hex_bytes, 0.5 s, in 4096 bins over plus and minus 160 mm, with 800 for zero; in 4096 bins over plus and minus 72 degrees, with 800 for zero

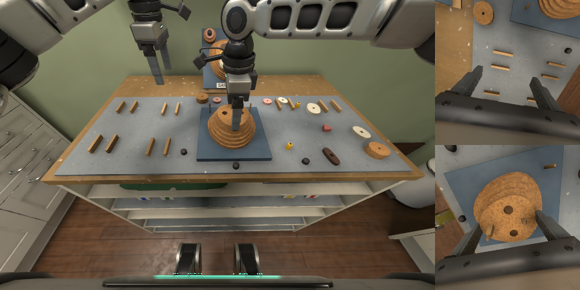R 45 259 336, 1 100 0, -3 0 100, 98. L -160 191 443, 0 100 0, 0 0 -100, 90. Base. Head 0 50. Camera 351, 0 77 64, 100 0 0

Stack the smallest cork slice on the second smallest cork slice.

80080081A8008008003208008008008008008002F6800800800800800
